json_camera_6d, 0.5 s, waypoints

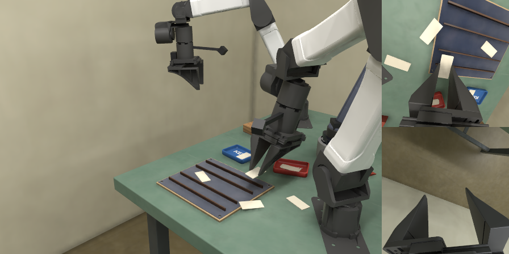R 31 -150 1193, 6 93 35, -19 36 -91, 75. L 142 88 741, -24 91 34, -69 -41 60, 21. Camera 1212, -2 -93 -37
{"right": {"position": [0.031, -0.150, 1.193], "rotation": [0.980, 0.010, -0.201, -0.191, 0.360, -0.913], "gripper": 0.075}, "left": {"position": [0.142, 0.088, 0.741], "rotation": [-0.683, 0.089, -0.725, -0.689, -0.408, 0.599], "gripper": 0.021}}

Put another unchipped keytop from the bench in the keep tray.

{"right": {"position": [0.031, -0.150, 1.193], "rotation": [0.980, 0.010, -0.200, -0.190, 0.360, -0.913], "gripper": 0.075}, "left": {"position": [0.119, 0.036, 0.867], "rotation": [-0.754, 0.073, -0.653, -0.638, -0.321, 0.700], "gripper": 0.019}}
